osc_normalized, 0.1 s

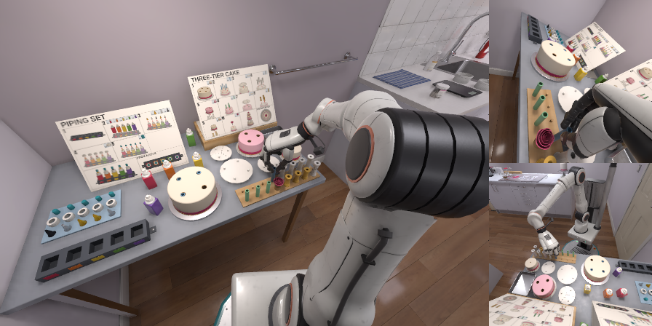R 535 2 897, 0 0 -100, 31 95 0, 5, tips 22 53 176, 34 76 178, 9 82 178, -14 58 86, -30 57 78. Base. Camera 22 152 1460, 70 -3 -72, -5 -100 0

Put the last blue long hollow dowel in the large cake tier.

[-0.001, -0.005, 0.008, 0.000, 0.000, 0.000, 1.00, 0.000, 0.000, 0.000, 0.000, 0.000, 0.000, 0.000, 0.000, 0.000, 0.000, 0.000, 0.000, 0.000, 0.000, 0.000, 0.000, 0.000, 0.000]
